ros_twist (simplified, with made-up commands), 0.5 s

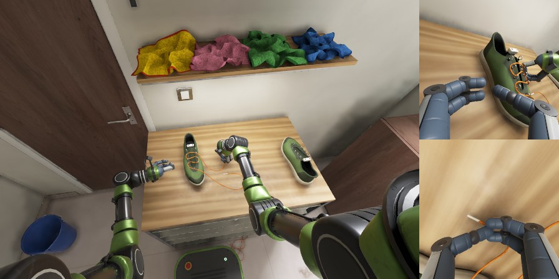R 614 -166 894, 1 0 -100, -78 -62 -1, 0, tips 0 -2 127, 12 3 129, -12 2 129. L 581 127 980, 65 -58 -49, -41 -81 41, 10, tips 0 14 130, 12 -13 130, -12 -13 131. Base. Camera 108 -11 1787, 59 -9 -80, -15 -99 0

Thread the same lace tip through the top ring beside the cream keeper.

right_twist: {linear: {x: 0.004, y: 0.032, z: 0.222}, angular: {x: 0.14, y: -0.33, z: 0.91}}
right_gripper: {position: 0.000}
right_thumb: {thumb_x: 0.000, thumb_y: 0.000, thumb_z: 0.000}
right_index: {index_x: 0.000, index_y: 0.000, index_z: 0.000}
right_middle: {middle_x: 0.000, middle_y: 0.000, middle_z: 0.000}
left_twist: {linear: {x: 0.000, y: 0.000, z: 0.000}, angular: {x: 0.00, y: 0.00, z: 0.00}}
left_gripper: {position: 0.010}
left_thumb: {thumb_x: 0.000, thumb_y: 0.000, thumb_z: 0.000}
left_index: {index_x: 0.000, index_y: 0.000, index_z: 0.000}
left_middle: {middle_x: 0.000, middle_y: 0.000, middle_z: 0.000}
cmd_vel: {linear: {x: 0.000, y: 0.000}, angular: {z: 0.000}}
